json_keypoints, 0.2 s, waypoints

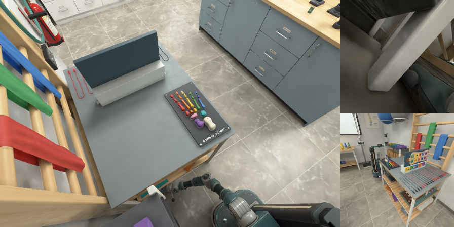R 464 -590 -37, 44 -27 -86, 73 -45 52, 48, tips 69 88 87, 34 146 94, 5 157 98, -23 148 93, -49 123 82. Base. Camera 385 -397 1692, -25 -42 -88, -84 54 -2
{"arm": {"points": [411.5, -556.9, 65.5, 439.5, -574.4, -54.8, 489.3, -604.7, -19.5], "thumb": [68.8, 88.0, 86.7], "index": [34.1, 145.6, 93.9], "middle": [5.4, 156.9, 97.7], "ring": [-23.1, 148.3, 93.0], "little": [-49.4, 123.5, 82.0]}, "base": [0.0, 0.0, 0.000]}

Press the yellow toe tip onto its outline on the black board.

{"arm": {"points": [418.8, -557.8, 65.1, 446.7, -575.2, -55.3, 496.6, -605.6, -19.9], "index": [34.7, 146.1, 93.2], "middle": [5.4, 157.0, 97.5], "ring": [-23.3, 148.2, 93.0], "little": [-48.9, 124.1, 81.9]}, "base": [0.1, -0.1, 0.000]}
